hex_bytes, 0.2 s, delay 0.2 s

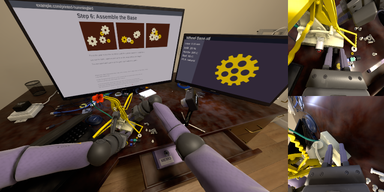R -78 395 357, -72 69 2, 68 71 19, 18. L -84 399 272, 24 61 75, 96 -3 -29, 18. Head -15 34. Camera 423, 0 56 83, 100 0 0

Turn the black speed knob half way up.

800800800800800800C0F8008008007F97F97F3FC0800800
